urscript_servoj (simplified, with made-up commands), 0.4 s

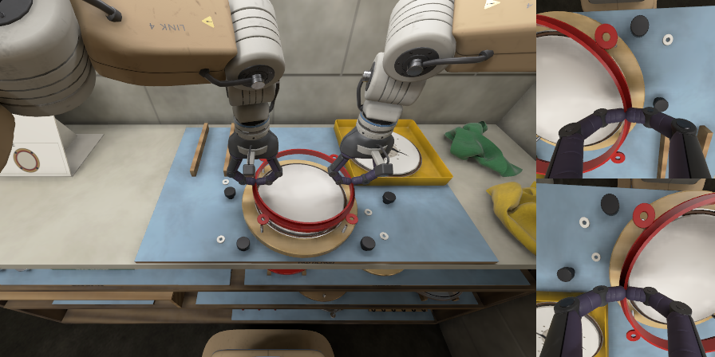R joints 119 16 -118 90 -69 25 73, 433 -182 93, 0 1 -100, 0 100 1, 0, tips 0 -8 130, 0 6 131. L joints 116 -13 -117 64 -70 34 78, 432 25 92, 0 0 -100, 0 100 0, 0, tips 0 7 130, 0 -7 130. Torso joints 418. Base. Head 0 49. Camera 109 -2 484, 66 0 -75, 0 -100 0
right: servoj([2.0745, 0.2743, -2.0564, 1.5793, -1.2095, 0.4351, 1.2748])
right: rq_move(255)
right: set_thumb([0.000, -0.008, 0.130])
right: set_index([0.000, 0.006, 0.131])
left: servoj([2.0178, -0.2274, -2.0339, 1.1199, -1.2271, 0.5876, 1.3628])
left: rq_move(255)
left: set_thumb([0.000, 0.007, 0.130])
left: set_index([0.000, -0.007, 0.130])
set_torso([0.418])
set_base([0.000, 0.000, 0.0000])
set_head([0.0009, 0.8504])

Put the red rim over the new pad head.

right: servoj([2.0486, 0.2685, -2.0584, 1.5726, -1.1992, 0.4146, 1.2861])
right: set_thumb([0.000, 0.008, 0.117])
right: set_index([0.000, -0.020, 0.108])
left: servoj([1.9939, -0.2276, -2.0462, 1.1140, -1.2140, 0.5722, 1.3524])
left: set_thumb([0.000, -0.009, 0.117])
left: set_index([0.000, 0.019, 0.108])
set_base([0.000, 0.000, 0.0002])
set_head([0.0033, 0.8509])
